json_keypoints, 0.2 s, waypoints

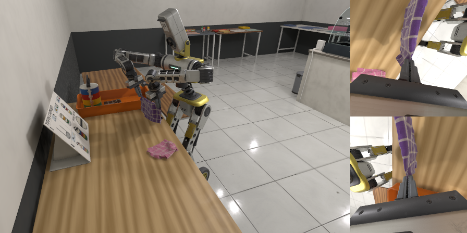R 364 -90 170, -22 17 -96, 96 -12 -24, 2. L 397 131 171, -26 -7 -96, -96 11 25, 2. Base. Camera 1225 1047 760, -64 -60 -48, -68 73 0
{"right": {"points": [390.2, -110.8, 285.0, 353.2, -88.6, 172.5, 374.5, -91.3, 167.1]}, "left": {"points": [428.0, 139.8, 286.8, 386.3, 132.3, 174.0, 407.6, 129.8, 168.4]}, "base": [0.0, 0.0, 0.000]}

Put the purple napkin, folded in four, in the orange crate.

{"right": {"points": [375.8, -107.9, 276.8, 336.3, -85.6, 165.1, 359.1, -88.4, 159.0]}, "left": {"points": [413.2, 142.0, 278.9, 371.2, 134.5, 166.3, 390.3, 132.3, 161.1]}}
